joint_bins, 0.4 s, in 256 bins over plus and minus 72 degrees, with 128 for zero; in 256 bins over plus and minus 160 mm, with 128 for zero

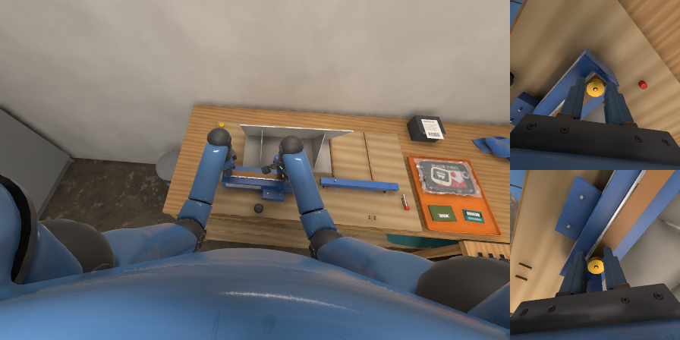R joints -19 12 86 0 -98 67, 491 -77 908, 0 0 -100, 75 66 0, 27. L joints -8 11 88 0 -99 -50, 500 160 908, 0 0 -100, 84 54 0, 32. Torso joints 805. Base. Camera 94 6 1711, 46 4 -89, 9 -100 0

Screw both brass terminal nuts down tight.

128 130 126 128 129 187 53 129 128 128 128 128 214 87 128 128 128 128
